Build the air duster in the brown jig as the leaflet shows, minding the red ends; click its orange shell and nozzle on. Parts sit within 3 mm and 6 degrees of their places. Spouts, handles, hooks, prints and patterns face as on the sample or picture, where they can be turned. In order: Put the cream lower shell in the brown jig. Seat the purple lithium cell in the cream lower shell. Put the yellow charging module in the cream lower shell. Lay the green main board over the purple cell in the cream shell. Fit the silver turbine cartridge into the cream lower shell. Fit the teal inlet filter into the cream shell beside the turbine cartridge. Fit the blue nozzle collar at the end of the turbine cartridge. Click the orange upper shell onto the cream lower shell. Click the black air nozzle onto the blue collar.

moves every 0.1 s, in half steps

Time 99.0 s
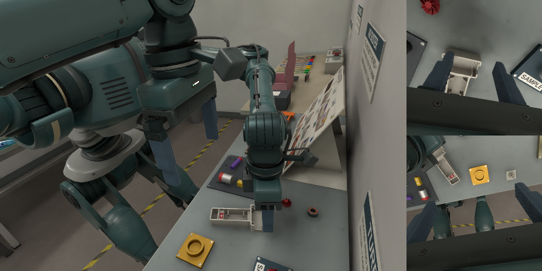C529 R488548319500600500453500412110e431505273 L518602334500600500485500401056e527535407

L484502507
L466504515500502500500
L448504524
L441504529500502500500
L451504524
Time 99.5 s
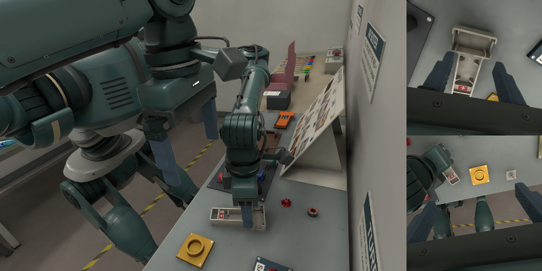C529 R488548319500600500453500412110e431505273 L507603339500600500483500401056e528536409

L475502510
L493500502
hold
hold
L503500500
L506500500 B498499500
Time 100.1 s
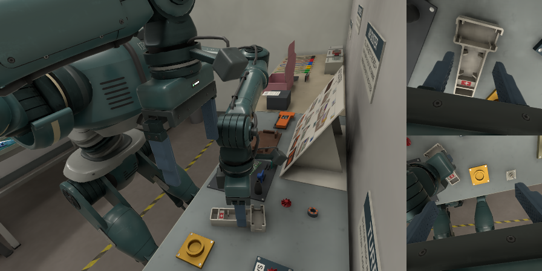C529 R488548319500600500453500412110e431505273 L506603340500600500483500401056e528536410

L510500501 B496497500
L511500502e503492503 B494496500
L517500502 B493495500
L523500504 B492494500
L526500504 B490493500
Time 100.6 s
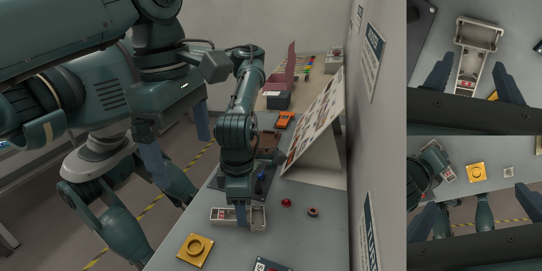C529 R484548319500600500453500412110e427505273 L506603340500600500483500401056e526535411

L527500502 B489492500
L529500504 B488491500
L530500505 B487491500
L531500503 B487491500
L533500505 B486491500
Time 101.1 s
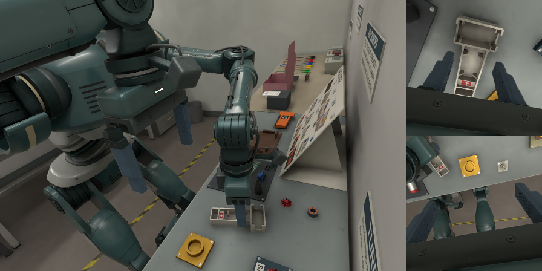C529 R476548318500600500453500412110e419505272 L506603340500600500483500401056e519535412

L533500505 B487491500
L530500505 B487491500
L529500504 B488491500
L529500504 B488492500
L524500502 B490493500
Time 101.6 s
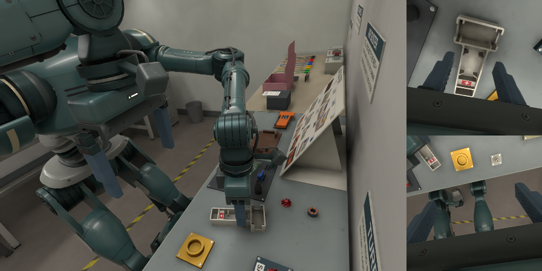C529 R468548317500600500453500412110e411505271 L506603340500600500483500401056e512535413

L521500503 B491494500
L517502502 B493495500
L514500502 B494496499
L510500501 B496497499
hold
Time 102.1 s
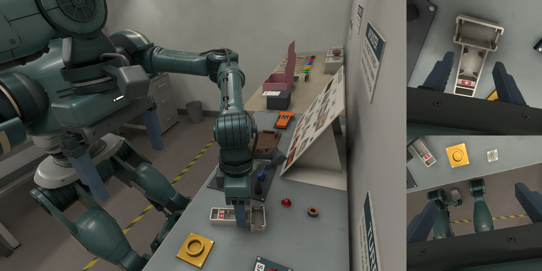C529 R464548317500600500453500412110e407505270 L506603340500600500483500401056e508535413

hold
hold
hold
L500500500500500500497
L499502502
L495504503
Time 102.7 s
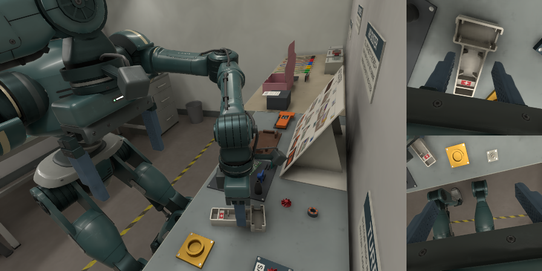C529 R464548317500600500453500412110e407505270 L506603340500600500483500401053e508535413

L492506503
L492506503500500500496
L493508505
L495510503
L496510502500502500500
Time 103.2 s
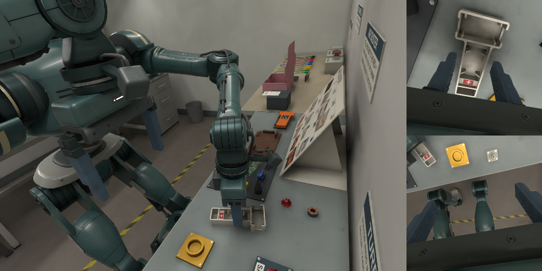C529 R464548317500600500453500412110e407505270 L504605341500600500483500401049e508536414

L497510500
L500510500
L500512500
L500512500
L500512500
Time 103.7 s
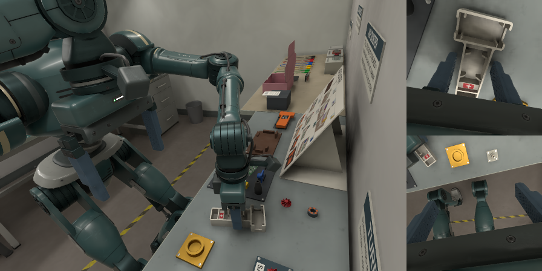C529 R464548317500600500453500412110e407505270 L503608341500600500482500402049e508538414

hold
hold
L500500500500500500483
hold
hold
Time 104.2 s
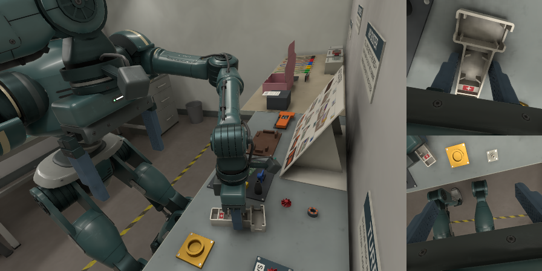C529 R464548317500600500453500412110e407505270 L503609341500600500482500402040e507538414

hold
hold
hold
L500480500500500500495
L500456500
L503436505500498500500
